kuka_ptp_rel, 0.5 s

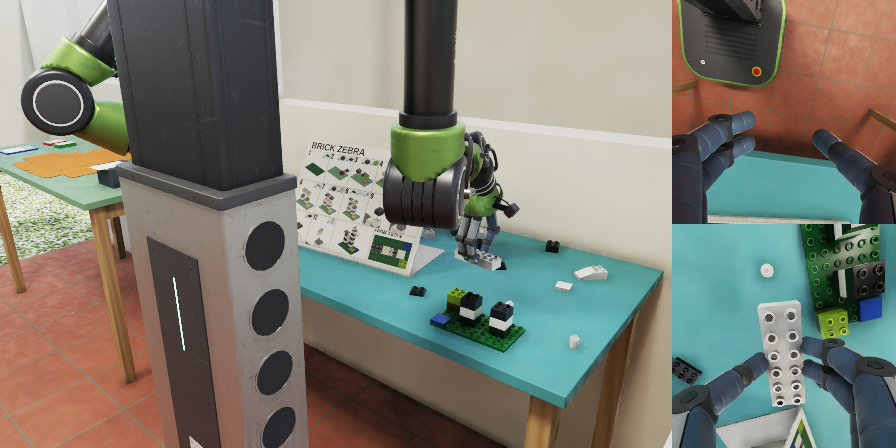R joints -21 -5 97 -20 -58 -147, 466 -103 114, -3 0 -100, -99 12 3, 25, tips 0 -21 144, 12 21 146, -12 21 146. L joints -21 -50 127 -36 -96 -63, 131 270 137, -1 0 -100, -8 100 0, 50, tips 0 34 145, 12 -33 146, -12 -33 146. Torso joints 762. Base. Camera -503 -605 581, 68 64 -35, 68 -73 -2

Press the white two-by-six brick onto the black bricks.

R: PTP_REL {A1 9.58, A2 -10.75, A3 9.50, A4 10.61, A5 3.86, A6 -17.89}
R: GRIP(10.1)
L: PTP_REL {A1 0.20, A2 0.05, A3 -0.02, A4 -0.05, A5 0.07, A6 -0.20}
L: GRIP(49.7)
